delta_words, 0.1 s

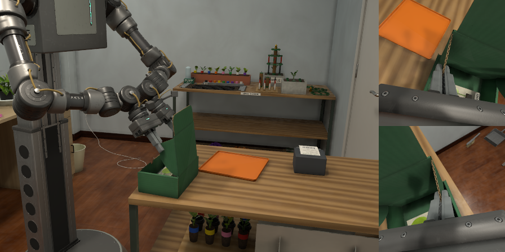R -91 421 1187, 58 75 -32, -50 2 -87, 2. L -31 422 1361, 65 75 -12, -16 -2 -99, 2. Base. Camera 1350, 0 28 96, 100 -2 0

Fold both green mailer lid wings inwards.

R left 17 down 23 away 5 tipnear 1 ccw 2 close 2 L left 17 down 23 away 6 cw 2 tipright 1 close 2 B500500500
